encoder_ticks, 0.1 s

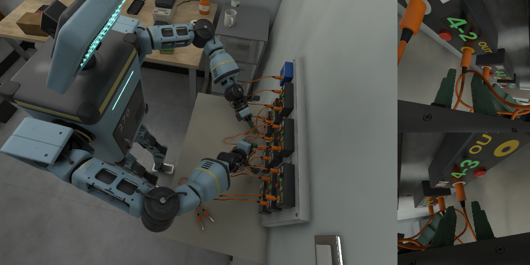R joints 93 18 -111 75 56 -12 104, 619 31 95, 54 64 -55, -1 -64 -76, 25. L joints 94 39 -114 87 11 -7 140, 618 129 88, 65 -58 -49, -1 -65 76, 25. Torso joints 511. Base. Camera 449 -366 896, -10 46 -88, 98 22 0
3108,2250,788,2902,2682,1908,3234,25,3112,2487,748,3034,2169,1967,3646,25,511,0,0,2048

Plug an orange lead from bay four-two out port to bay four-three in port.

3060,2312,875,3009,2573,1827,3271,25,3113,2536,753,3127,2139,1919,3656,25,511,0,0,2048
